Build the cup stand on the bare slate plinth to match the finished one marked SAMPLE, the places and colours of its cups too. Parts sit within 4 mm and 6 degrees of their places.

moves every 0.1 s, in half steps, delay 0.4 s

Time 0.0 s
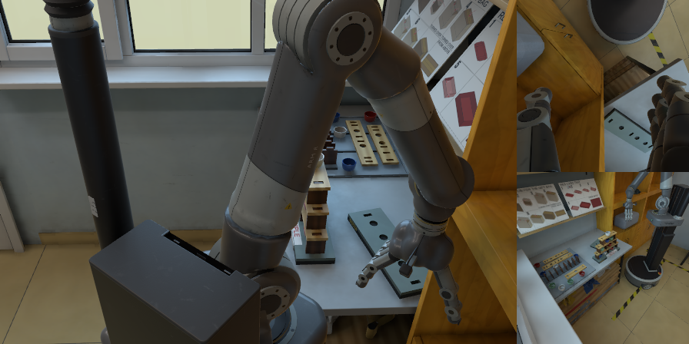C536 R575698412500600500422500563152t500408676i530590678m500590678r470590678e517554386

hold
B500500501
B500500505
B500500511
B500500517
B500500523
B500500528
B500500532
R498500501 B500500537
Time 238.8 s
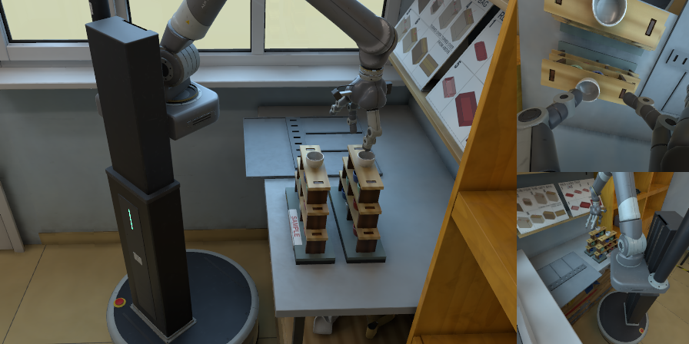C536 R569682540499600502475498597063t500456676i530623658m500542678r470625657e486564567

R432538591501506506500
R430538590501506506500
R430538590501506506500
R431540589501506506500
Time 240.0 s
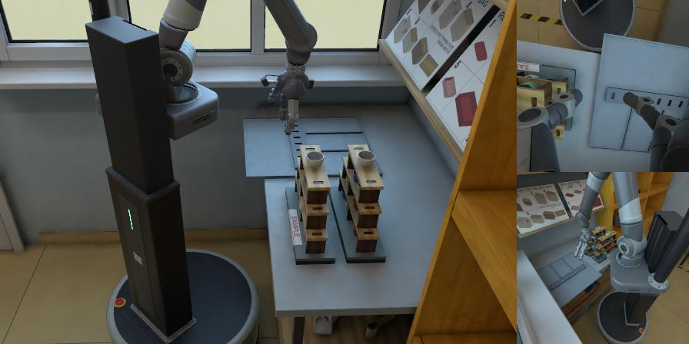C536 R522707601487599500489498599063t500456676i530625657m500542678r470625657e476558587

R443568577502506504500
R443574575502504504500
R446574574502504504500
R451570568
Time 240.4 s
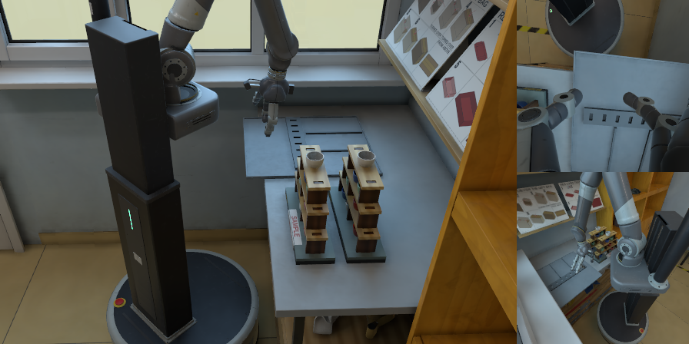C536 R508721619484599501492498600063t500456676i530625657m500542678r470625657e486563597

R455562559502502501500
R466548545502502501500
R478534531502502501500
R489518517
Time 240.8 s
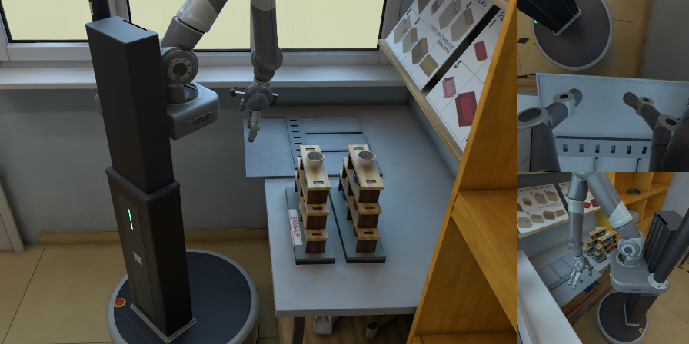C536 R495737636481598501496499600063t500456676i530625657m500543678r470625657e497575615

hold
hold
hold
R498508490502500501500
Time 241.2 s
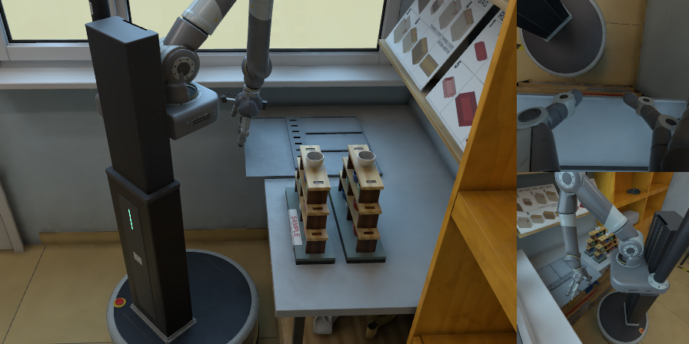C536 R488747644480598501498499600063t500456676i530625657m500543678r470625657e500582625

R495518483
R497524488
R499522494
R500516500
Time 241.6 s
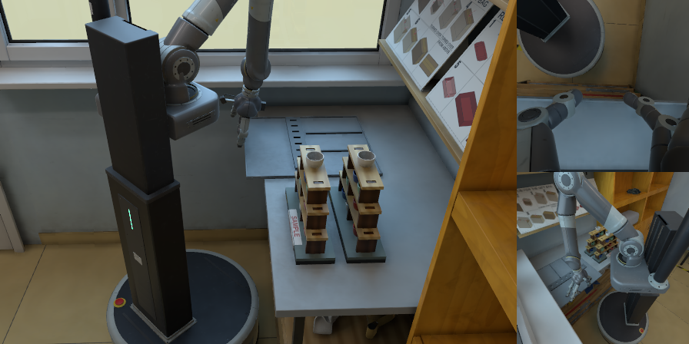C536 R488747645480598502498498600063t500456676i530625657m500543678r470625657e501583624

R500512500
R500506500
hold
hold
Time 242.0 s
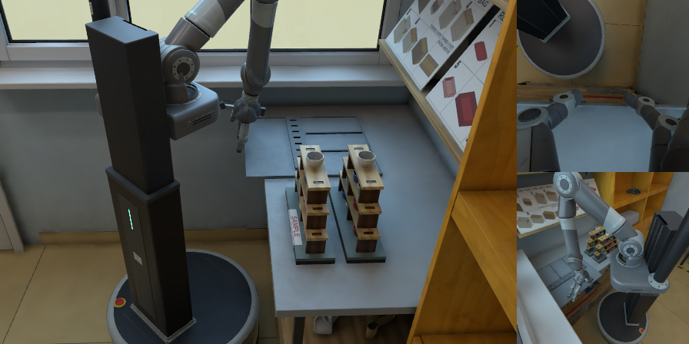C536 R487752642479598502498498600063t500456676i530625657m500543678r470625657e505587625

R508500499
R520500501
R529500503
R534500502
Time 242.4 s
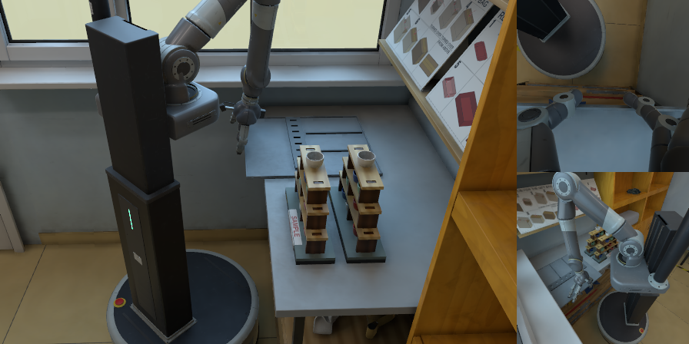C536 R487753642479598502498498600063t500456676i530625657m500543678r470625657e505588625

R549500503500500500500t500499500
R562502506
R565504506
R563504505
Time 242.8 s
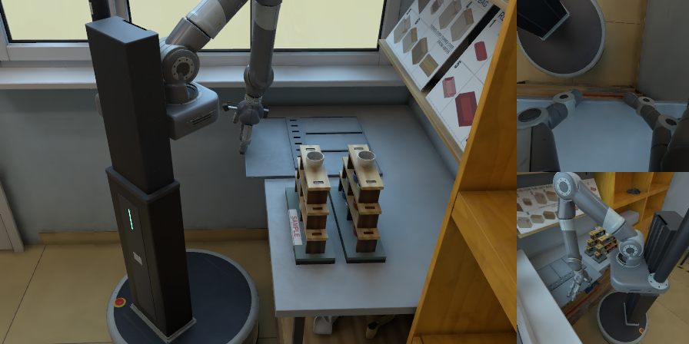C536 R491753642479598502498498600063t500456676i530625657m500543678r470625657e507588623

R560504505500502497500m500501501
R552504506
R543504504
R533504504
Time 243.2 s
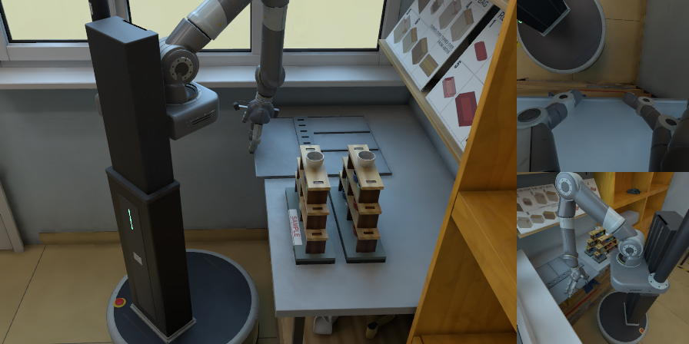C536 R502753643478598501498498600064t500455676i530625657m500542678r470625657e510589620

R523504503
hold
Rm500502501
hold
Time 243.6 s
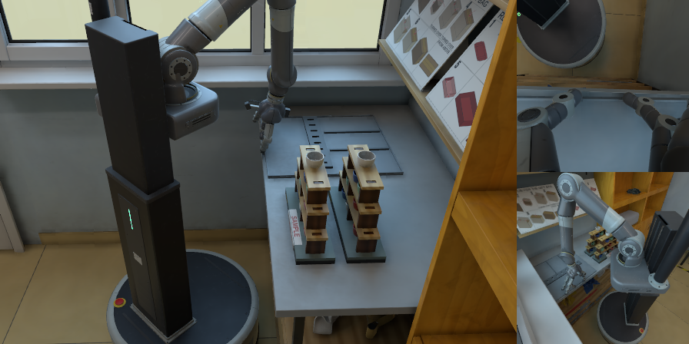C536 R511753644478598502499498600064t500455676i530625657m500542678r470625657e512591618

R507504501
R496498499501498498500
R484490497501496498500
R481476498498494499500
R484464500498488499500m500500499
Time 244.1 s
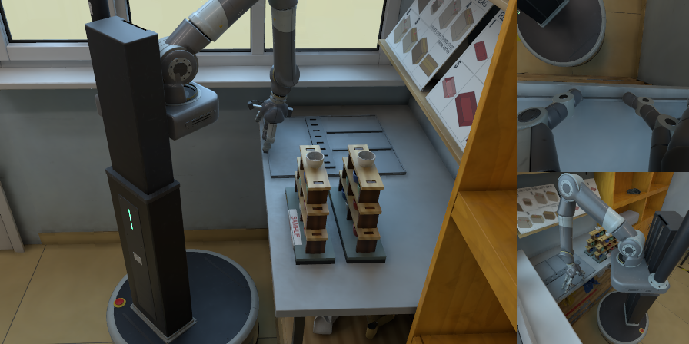C536 R512753644478598502499498600063t500455676i530625657m500542678r470625657e512590618

R481464505500476497500m500499499
R472470509500464497500
R466470511498456499500
R461466510498450499500t500496500m500504500
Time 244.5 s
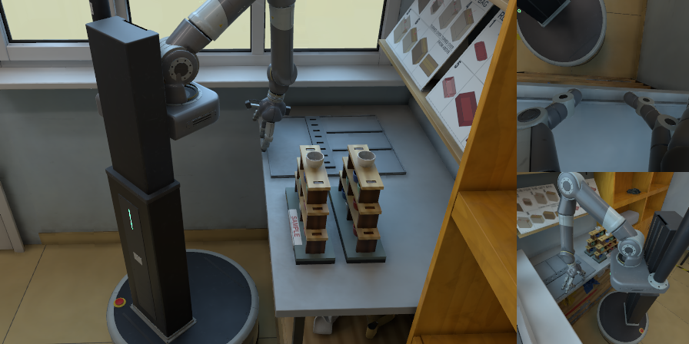C536 R509749644479598501494498600065t500455676i530625657m500543679r470624657e508586617

R461464510500448500500t500487500m500513500
R460464511500450500500t500482500m500518500
R462466513499450502500t500485500
R462466513497450503500
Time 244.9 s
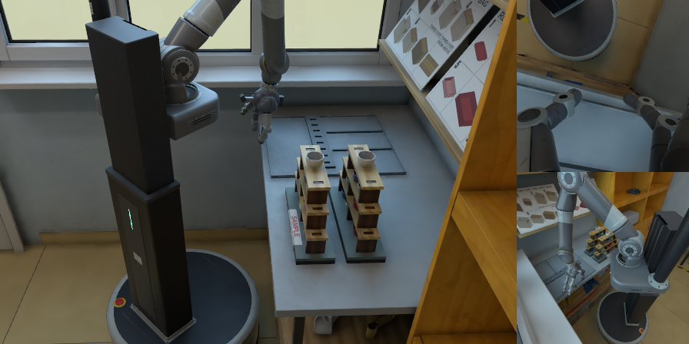C536 R503741645482598495465498594064t500455676i530625657m500542678r470624657e499579620

R467470509496454502500
R471474507497462503500
R477480507497472503500
R483486505499480502500
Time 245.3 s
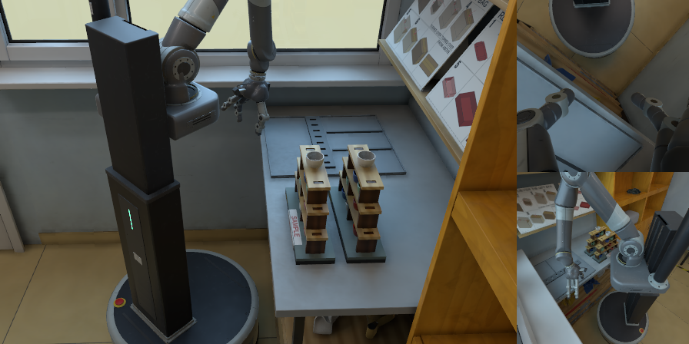C536 R494733648485598488431498573096t500440676i530625657m500559678r470624657e491573620

R490494502499490502500
hold
hold
R503500500500500500500
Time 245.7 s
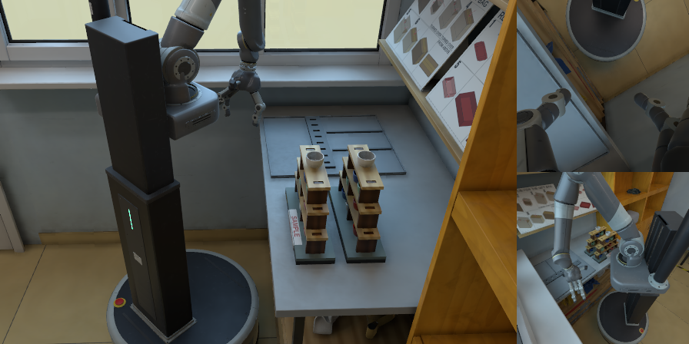C536 R488728649487598483414498551100t500438676i530625657m500560678r470624657e486570620

R500500500
hold
hold
hold
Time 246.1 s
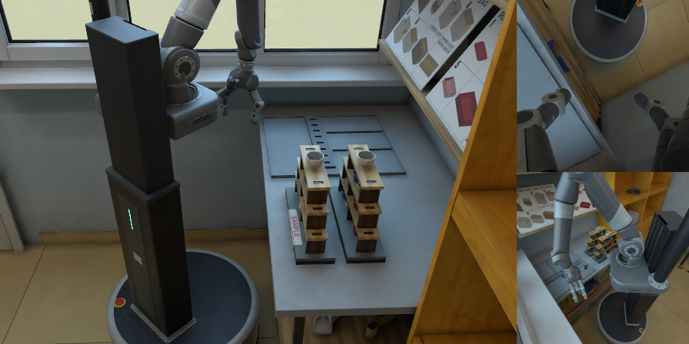C536 R487727649487598482413498549100t500437676i530625657m500560678r470624657e486570621

hold
hold
hold
hold
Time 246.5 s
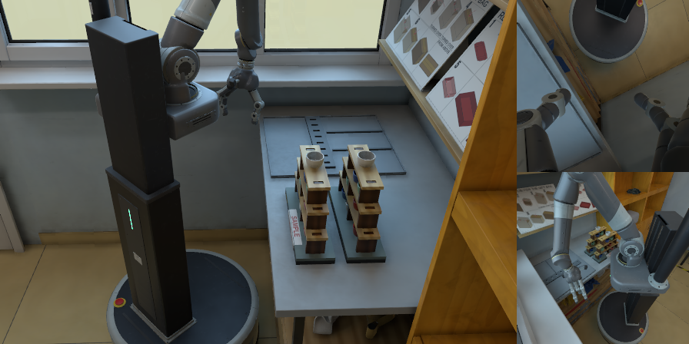C536 R487727649487598482413498549100t500437676i530625657m500560678r470624657e486570621

hold
hold
hold
hold
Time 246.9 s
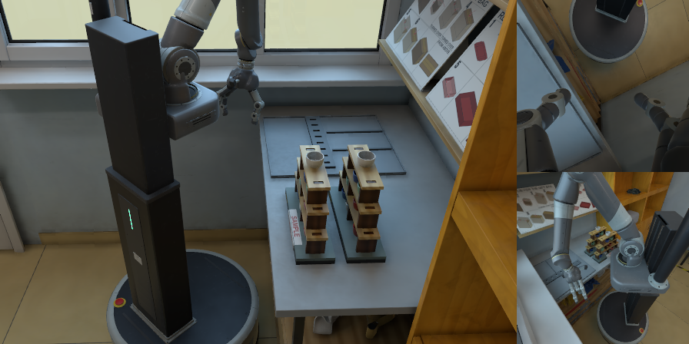C536 R487727649487598482413498549100t500437676i530625657m500560678r470624657e486570621

done
